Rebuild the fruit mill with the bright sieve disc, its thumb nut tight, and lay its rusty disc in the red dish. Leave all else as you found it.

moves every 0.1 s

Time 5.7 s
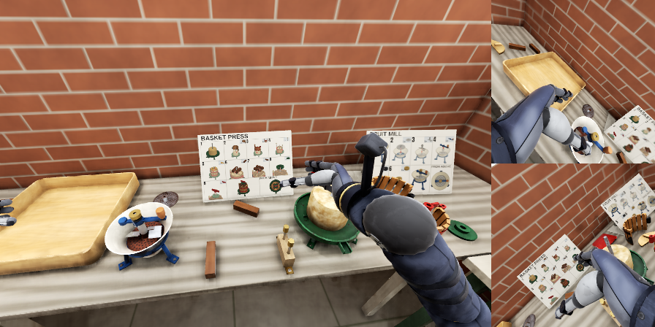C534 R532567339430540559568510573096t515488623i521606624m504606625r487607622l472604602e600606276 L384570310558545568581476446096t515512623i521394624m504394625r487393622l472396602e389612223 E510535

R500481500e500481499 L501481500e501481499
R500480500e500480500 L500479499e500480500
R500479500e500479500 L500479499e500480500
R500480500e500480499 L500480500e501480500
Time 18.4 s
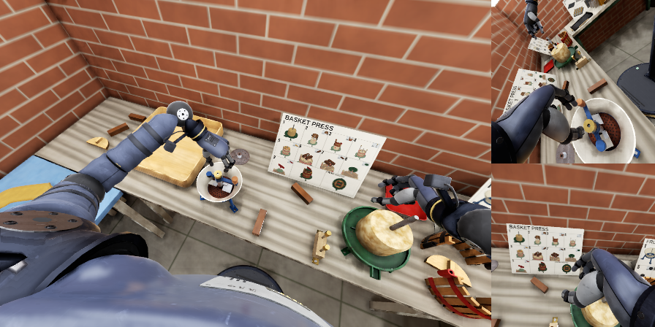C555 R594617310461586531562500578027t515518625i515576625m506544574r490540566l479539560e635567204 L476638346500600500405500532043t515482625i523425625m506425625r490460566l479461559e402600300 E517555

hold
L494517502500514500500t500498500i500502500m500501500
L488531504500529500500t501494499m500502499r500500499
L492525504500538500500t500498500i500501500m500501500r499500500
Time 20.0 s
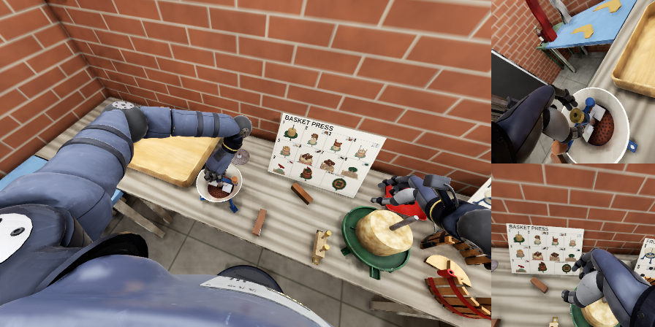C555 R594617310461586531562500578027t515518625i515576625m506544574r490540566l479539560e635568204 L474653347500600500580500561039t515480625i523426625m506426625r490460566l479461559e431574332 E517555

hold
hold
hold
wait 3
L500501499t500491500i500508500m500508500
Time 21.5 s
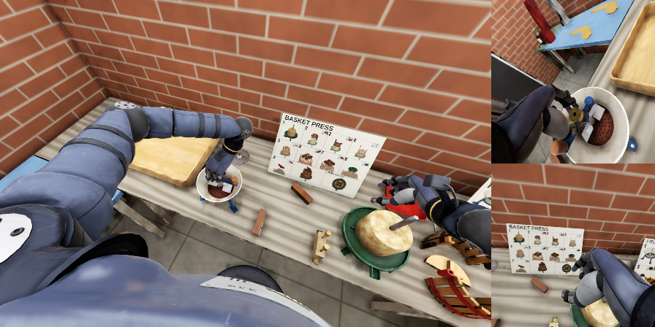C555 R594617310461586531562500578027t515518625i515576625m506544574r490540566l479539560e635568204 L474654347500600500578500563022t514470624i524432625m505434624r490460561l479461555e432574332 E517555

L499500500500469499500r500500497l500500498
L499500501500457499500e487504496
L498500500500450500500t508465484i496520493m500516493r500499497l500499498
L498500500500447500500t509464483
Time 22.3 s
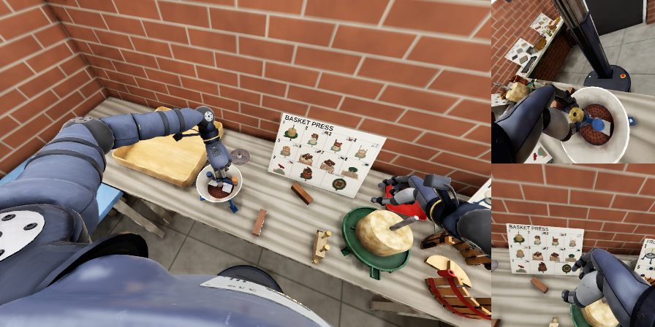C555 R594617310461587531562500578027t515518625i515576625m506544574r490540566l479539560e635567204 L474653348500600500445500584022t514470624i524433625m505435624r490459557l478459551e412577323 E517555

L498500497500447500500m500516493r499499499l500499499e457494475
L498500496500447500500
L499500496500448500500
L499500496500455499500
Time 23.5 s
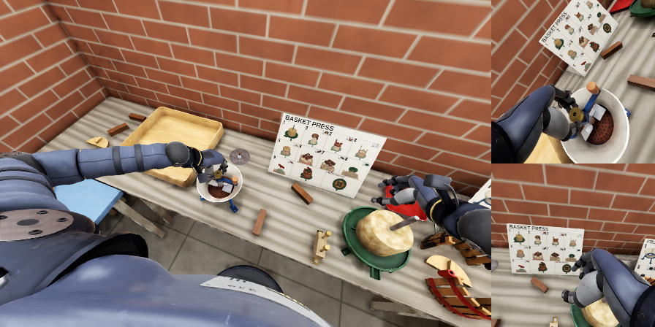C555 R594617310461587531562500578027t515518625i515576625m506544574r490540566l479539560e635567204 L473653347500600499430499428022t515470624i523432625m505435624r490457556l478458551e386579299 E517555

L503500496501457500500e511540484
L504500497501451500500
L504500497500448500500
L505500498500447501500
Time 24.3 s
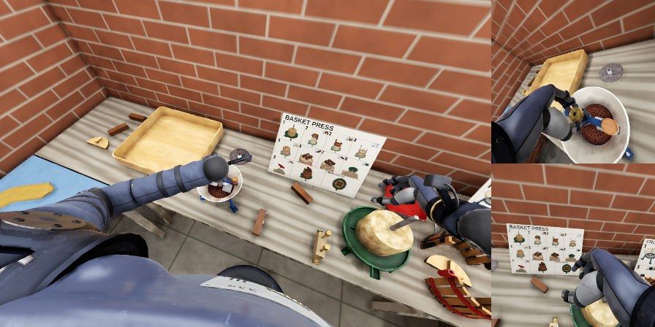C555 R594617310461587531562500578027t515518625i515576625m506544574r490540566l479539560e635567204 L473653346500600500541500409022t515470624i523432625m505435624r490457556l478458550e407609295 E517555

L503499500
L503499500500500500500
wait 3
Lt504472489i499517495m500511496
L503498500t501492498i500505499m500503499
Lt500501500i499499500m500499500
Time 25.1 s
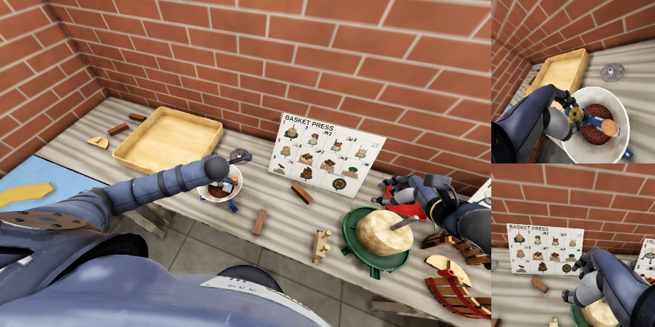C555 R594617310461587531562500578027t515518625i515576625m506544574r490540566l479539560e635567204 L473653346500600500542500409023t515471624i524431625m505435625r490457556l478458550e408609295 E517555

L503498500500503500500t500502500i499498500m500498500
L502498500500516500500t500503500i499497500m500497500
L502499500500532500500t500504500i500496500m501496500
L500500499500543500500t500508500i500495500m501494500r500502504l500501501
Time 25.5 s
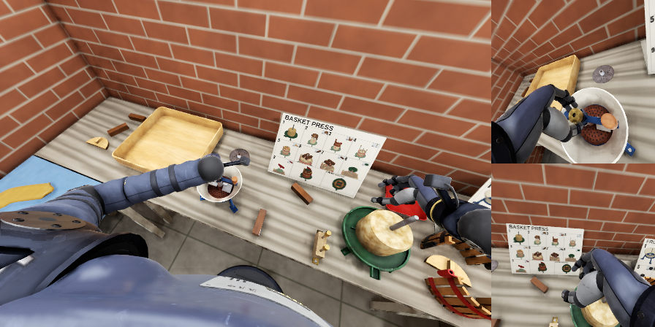C555 R594617310460586531562500578027t515518625i515576625m506544574r490540566l479539560e635567204 L474653347500600500519500402031t515475624i523427626m505430625r490457556l478458550e401605295 E517555

L499500499499550500500t500506500i501498500m501494500r500501504l501502505
L498500499499553499500t500503500i501501500m501497500r500500505l500501504e464454502
L499500500500553499500m501501500r500501505l501501506
L499499501500546499500r500501505e484461510
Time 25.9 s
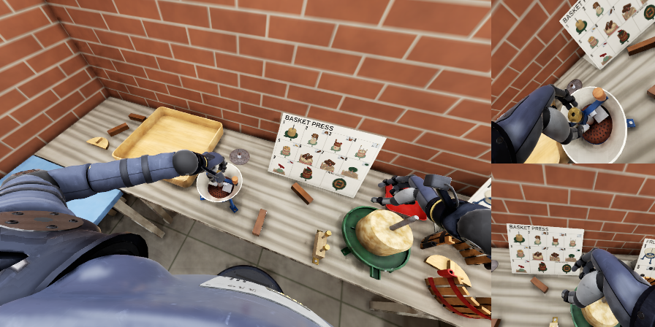C555 R594617310461587531562500578027t515518625i515576625m506544574r490540566l479539560e635567204 L474653346499600499445499416040t515480624i524426626m506425625r490459562l478460556e388587296 E517555

L500498501500539499500r500501503l501501504e492462517
L500499501500536499500r500500502e499467520
L499500501500533499500e503473519
L498499501500530499500
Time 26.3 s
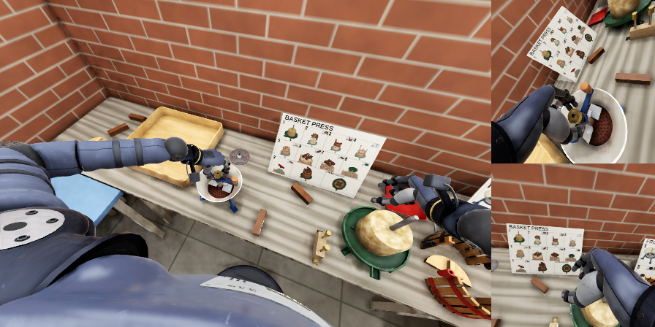C555 R594617310461586531562500578027t515518625i515576625m506544574r490540566l479539560e635568204 L473653346499600500410499457039t515480624i524426626m506427625r490459566l479461559e386573303 E517555

L499499502500529500500
L500500501499532500500
L501500500499537500500e515503515
L502499500500540499500
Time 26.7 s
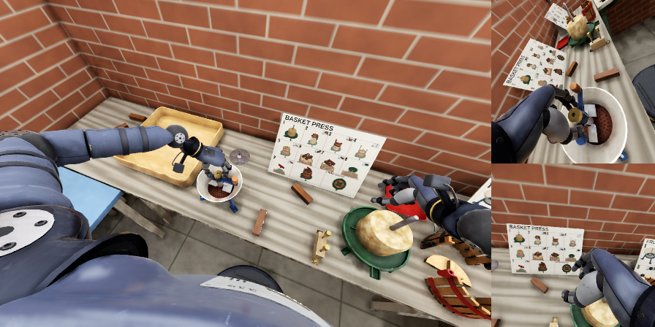C555 R594617310461587531562500578027t515518625i515576625m506544574r490540566l479539560e635568204 L473653347499600500400499505039t515480624i524426626m506427625r490459566l479461559e391573309 E517555

L501499501500545499500
L501500501499550500500e533509525
L501500501500553500500
L501500501500554500500
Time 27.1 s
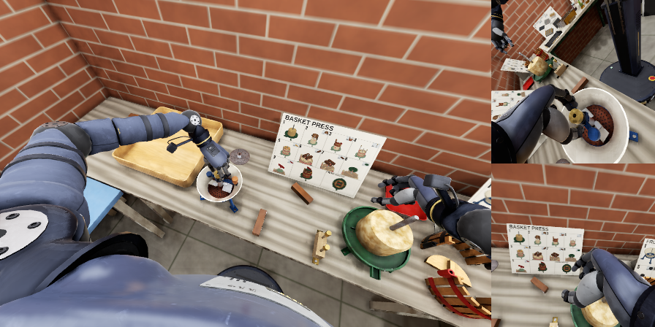C555 R594617310461587531562500578027t515518625i515576625m506544574r490540566l479539560e635567204 L473653347500600500429500570039t515480624i524426626m506427625r490459566l479461560e404576319 E517555

L501500500500553501500e542500524
L501500500500553501500
L500500501500554501500
L500500500501554501500
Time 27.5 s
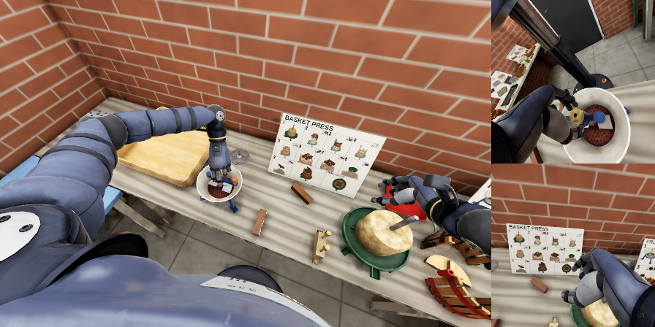C555 R594617310461587531562500578027t515518625i515576625m506544574r490540566l479539560e635568204 L474653347501600499501500600039t515480624i524426626m506427625r490459566l479461560e421577327 E517555

L501500500501553501500e528494511
L500501500501552501500
L500500500501544501500
L500500500501533501500
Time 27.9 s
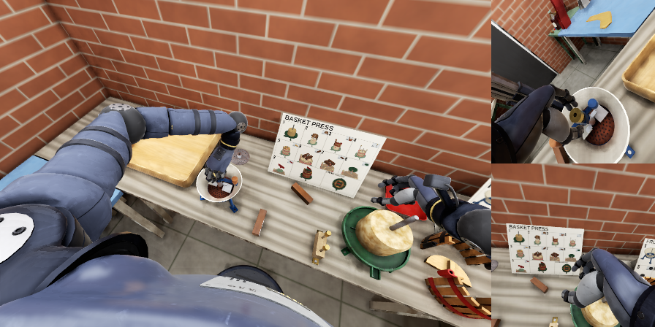C555 R594617310461587531562500578027t515518625i515576625m506544574r490540566l479539560e635567204 L474653347501600500564500577039t515480624i524426626m506427625r490459566l479461560e430574331 E517555

L500500500500519501500
L500500500500507501500
hold
hold
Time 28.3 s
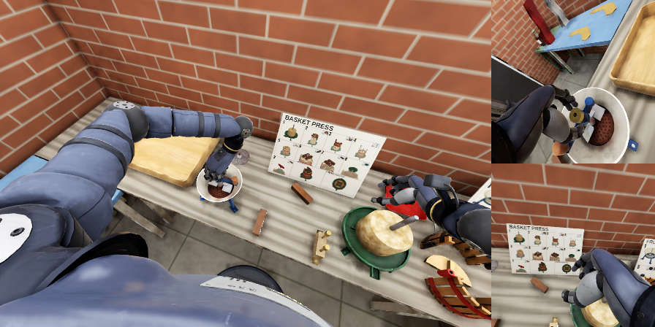C555 R594617310461587531562500578027t515518625i515576625m506544574r490540566l479539560e635567204 L474653347500600500580500559039t515480624i524426626m506427625r490459566l479461560e431574332 E517555

L500501500t500494500i500507500m500506500
Lt500489500i500512500m500511500
Lt500489500i500508500m500510500
L500501500t501494498i499504498m500502498r500500499l500500499
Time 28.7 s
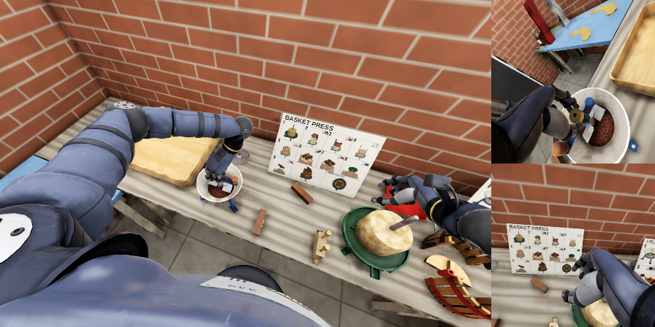C555 R594617310461586531562500578027t515518625i515576625m506544574r490540566l479539560e635567204 L474653347500600500580500560026t515474625i524433626m507433626r490459566l479461559e432574332 E517555

Lt502479493i498510496m499508496r500500497l500500498
Lt504465484i497517493m499515492l501500497
Lt504465484i497519494m499516493r500500497
L500499500500498500500t504464483i497522492m499519492r500500497l501499497
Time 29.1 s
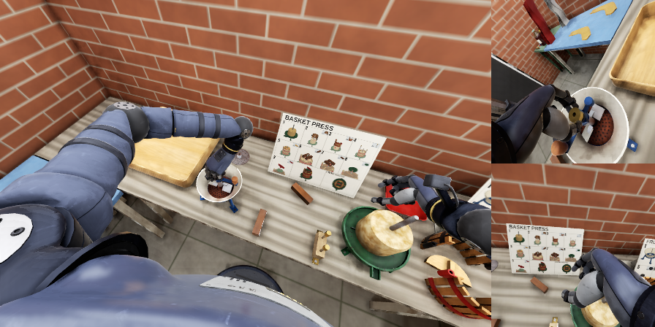C555 R594617310461587531562500578027t515518625i515576625m506544574r490540566l479539560e635567204 L474653347500600500580500560023t515470623i524432625m506433624r490459562l479461556e431574331 E517555

L499499500500485500500e498498500
L499500500500469499500r500500497l500500498
L499500500501457499500l500500498
L499499499500450500500r500499497l500500498
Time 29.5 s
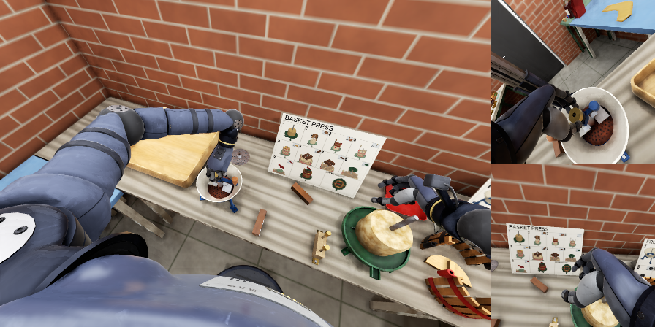C555 R594617310461586531562500578027t515518625i515576625m506544574r490540566l479539560e635567204 L474653347500600501541500591022t515471623i524433625m504434624r490460559l479460553e428576330 E517555

L499500499500448500500e475505491
L499500499500448500500t505463483i497521493m501517493r500499498l500499498
L499500499500447500500
L499500499500447499500e460500481
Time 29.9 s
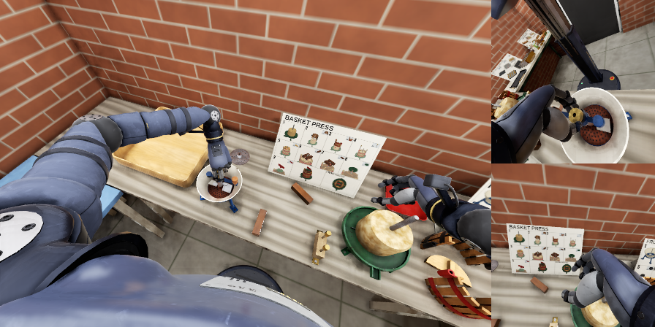C555 R594617310460586531562500578027t515518625i515576625m506544574r490540566l479539560e635567204 L474653347499600500462500593023t514471624i524434625m506434625r490458557l479459551e416578325 E517555

L499500498501447499500r499499499l500499499
L499500498501447500500
L499500498500448500500e461492474
L499500498501449500500
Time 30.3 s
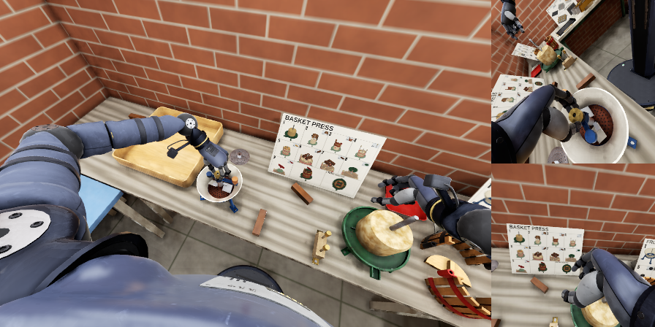C555 R594617310461587531562500578027t515518625i515576625m506544574r490540566l479539560e635568204 L473653347499600499407499538023t513471623i524434625m506434625r490458556l478459551e399576315 E517555

L500500498501455500500
L500500498501462500500
L500500498501466500500
L500500498501468500500
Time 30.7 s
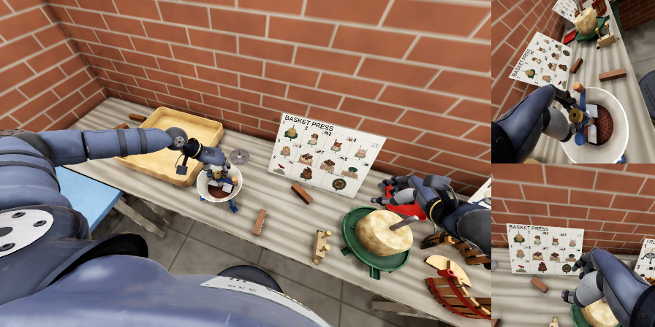C555 R594617310461586531562500578027t515518625i515576625m506544574r490540566l479539560e635568204 L473653347499600500402499481022t513471623i524434625m506434625r490458556l478459551e389572307 E517555

L500500497500470500500e490500489
L501500497500471500500e492512485
L501500497501470500500e494521482
L501500497501466500500e498530480
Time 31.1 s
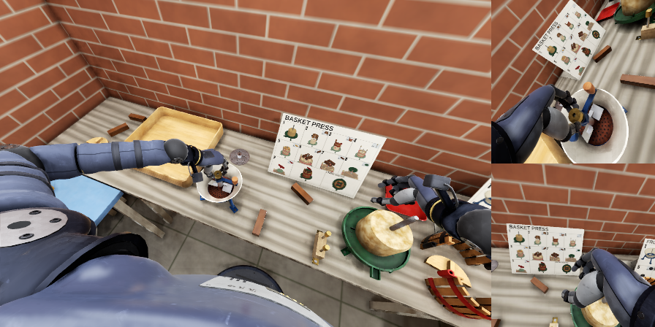C555 R594617310461587531562500578027t515518625i515576625m506544574r490540566l479539560e635567204 L473653347500600499421500439022t512471623i524434625m506434625r490458556l478459551e386576301 E517555

L501500498500462501500e504537480
L501500498500457501500
L501500498501452501500t509463482m500519491r500499500
L502500498501448501500
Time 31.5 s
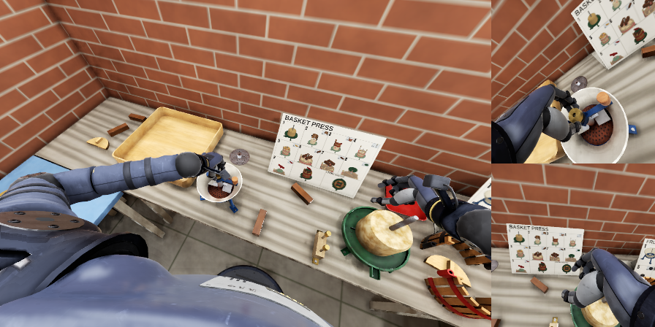C555 R594617310461587531562500578027t515518625i515576625m506544574r490540566l479539560e635568204 L473653347501600499477500403023t513471623i524434625m507434625r490457556l478459551e390591295 E517555

L502500499500447501500
L502500498500454501500
L502500498500464501500
L502500498500478501500
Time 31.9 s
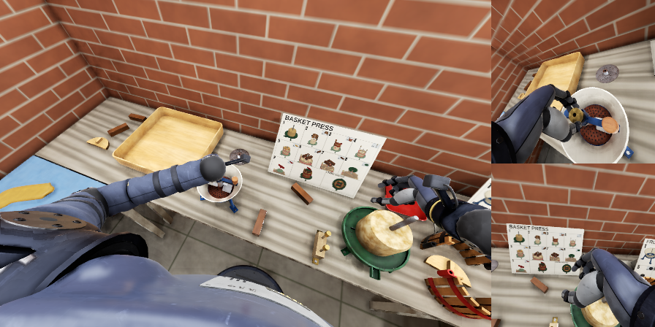C555 R594617310461587531562500578027t515518625i515576625m506544574r490540566l479539560e635568204 L473653347501600500538500408023t514471623i524434625m507434625r490457556l478459551e405608294 E517555

L502500499500491501500
hold
hold
Lt507465484m498518492
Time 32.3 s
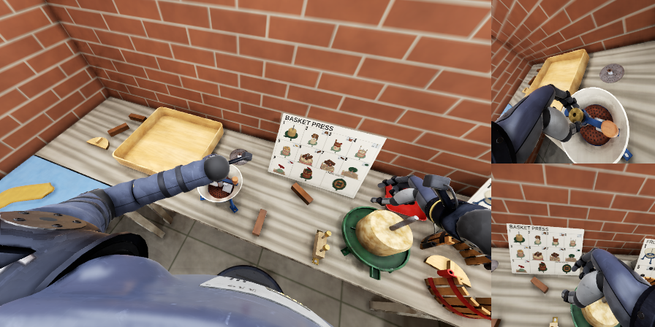C555 R594617310461587531562500578027t515518625i515576625m506544574r490540566l479539560e635568204 L474653347501600500542500409023t514471623i525434625m507434625r490457556l478459551e408610294 E517555

L502499499t504482494i498510497m499509497
L502498499t500501500i500499500m501500500
Lt500502500i500498500m501498500
L501499499500503500500t500503500i500498500m501498500
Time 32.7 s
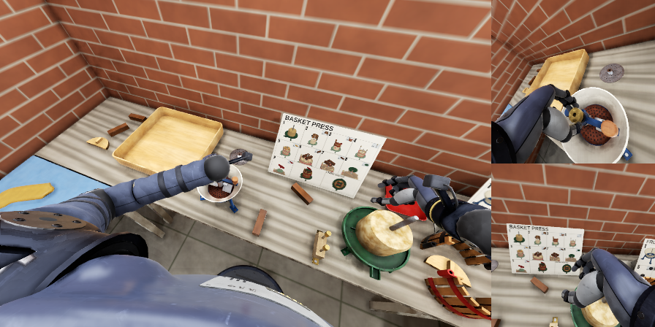C555 R594617310461587531562500578027t515518625i515576625m506544574r490540566l479539560e635568204 L474653346501600500542500409028t514473624i525431626m507431625r490457556l478459551e408610294 E517555

L501499499500516500500t500503500i500497500m500497500
L501499499500531500500t500507500i500495500m500494500r500501502l500501502e470476502
L499500499500543500500i499496500m499495500r500502504l500501503
L498500500500550500500t501504501i499498500r501503504l501502506
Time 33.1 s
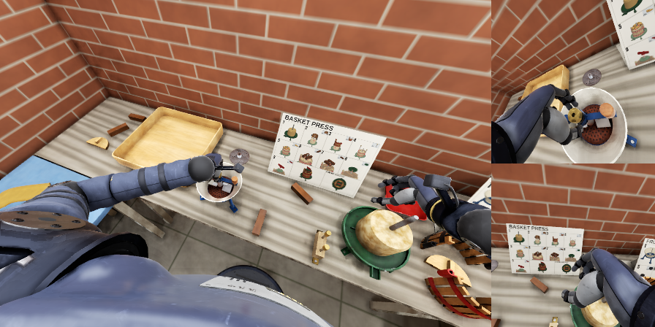C555 R594617310460586531562500578027t515518625i515576625m506544574r490540566l479539560e635567204 L474653346500600500502500400038t514479624i524426626m507425625r490458558l478459552e397600295 E517555

L498499500499553500500t501501501i499500500m499501500r500501505l501500504
L499499500499552500500m500502500r500500504l500500502
L499499501500545499500r500500504l500500502e484462510
L499499501500538498500r500500502
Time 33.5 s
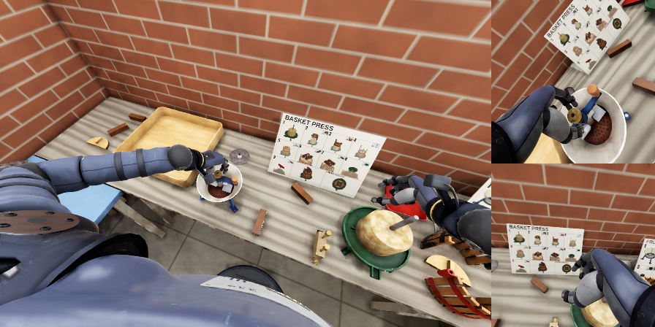C555 R594617310461586531562500578027t515518625i515576625m506544574r490540566l479539560e635567204 L474653346499600500428499430039t515480625i524426626m506426625r490460564l478460557e386584297 E517555

L498499502500535499500r500500502
L499500502500534499500l500500502
L499500502500532499500
L499500502500532500500
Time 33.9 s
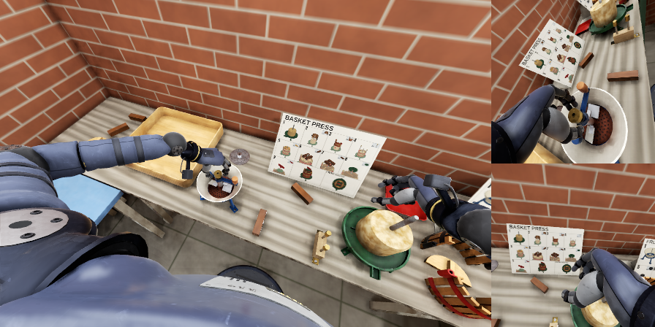C555 R594617310461587531562500578027t515518625i515576625m506544574r490540566l479539560e635567204 L473653347499600500404499473039t515480625i524426626m506426625r490460566l478460559e387577302 E517555

L500500501500535500500
L501499500499539499500
L501499501499543499500l501501500
L501499501500548500500
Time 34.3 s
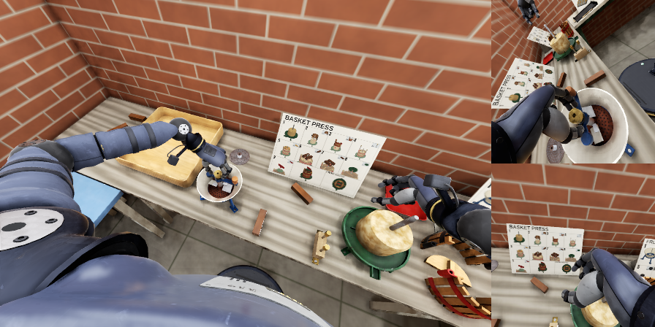C555 R594617310461587531562500578027t515518625i515576625m506544574r490540566l479539560e635567204 L473653347500600500406500533039t515480625i524426626m506426625r490460566l479461560e393580308 E517555

L501500500500552500500
L501500501500553500500e540505528
L501500501500553501500
L501500501500553501500e542498526
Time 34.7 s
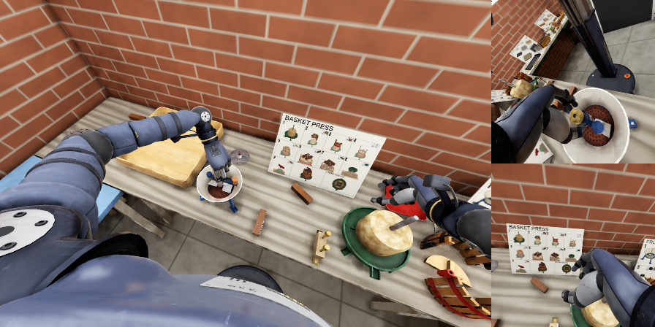C555 R594617310461587531562500578027t515518625i515576625m506544574r490540566l479539560e635568204 L474653347501600500458500591039t515480625i524426626m506426625r490460566l479461559e409583319 E517555

L501500500500554501500
L500499500500554501500e535493518
L500500500501553501500
L500500500501553501500
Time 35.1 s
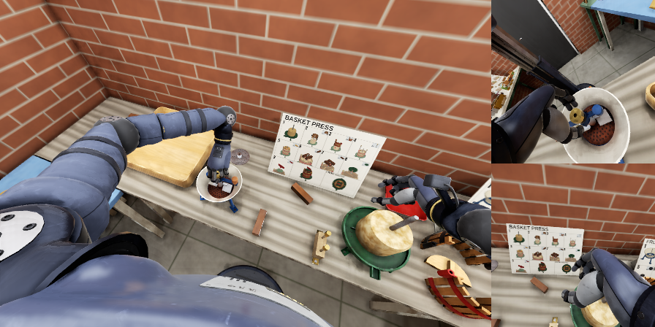C555 R594617310461587531562500578027t515518625i515576625m506544574r490540566l479539560e635567204 L474652347502600500536500593039t515480625i524426626m506426625r490460566l479461559e424580327 E517555

L501500500501551501500e522485512
L501500500501541501500e516479512
L500500500501529501500e511482509
L499500500500515501500
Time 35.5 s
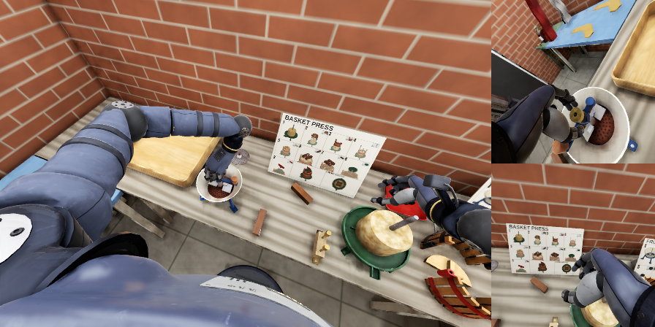C555 R594617310461586531562500578027t515518625i515576625m506544574r490540566l479539560e635568204 L474652347501600500580499560039t515480625i524426626m506426625r490460566l479461559e431574332 E517555

hold
hold
hold
L500501500t500494500i500506500m500505500
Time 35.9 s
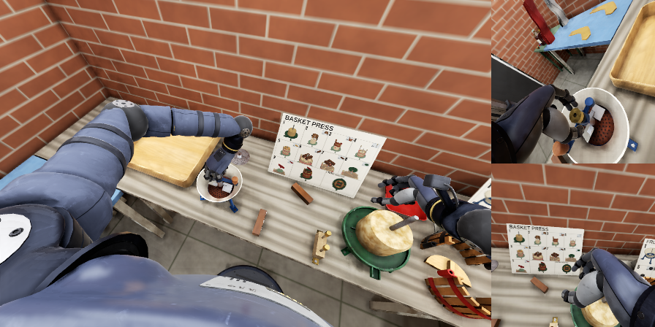C555 R594617310461587531562500578027t515518625i515576625m506544574r490540566l479539560e635567204 L474652347500600500580500560038t515480625i524427626m506427625r490460566l479461559e431573332 E517555

Lt500488500i500512500m500512500
L500501499t501489498i500506499m500505499r500500499l500499499
Lt502478493i499511497m499510496r500500497l500499498
Lt504465484i497517493m499515492l501500497
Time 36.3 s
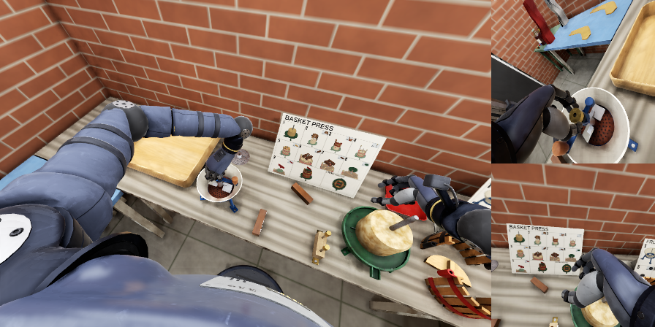C555 R594617310461587531562500578027t515518625i515576625m506544574r490540566l479539560e635567204 L474653347500600500580500560024t515472624i524432625m506433625r490460564l479460558e431573332 E517555

Lt505462482i497519493m499517492r500500497l501500497
Lt505462482i497522492m499519492r500500497
L500499500500498500500r500500497l500500498
L499499500500485500500r500500497l500500498
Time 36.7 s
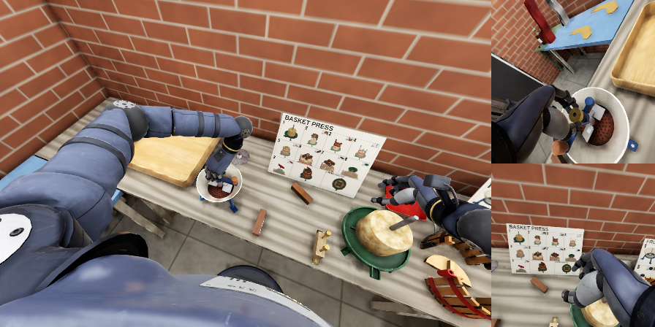C555 R594617310461586531562500578027t515518625i515576625m506544574r490540566l479539560e635567204 L474653347500600500578500563022t514470624i524432625m504435624r490460560l479461555e431574332 E517555

L499500500500469500500l500499498
L499500500500457500500t505465484i497521493m501515493r500499497l500499498e488504496
L498500500500450500500t505464483m501516493l500499498
L498500500500447500500t506462482i497522492l500499498
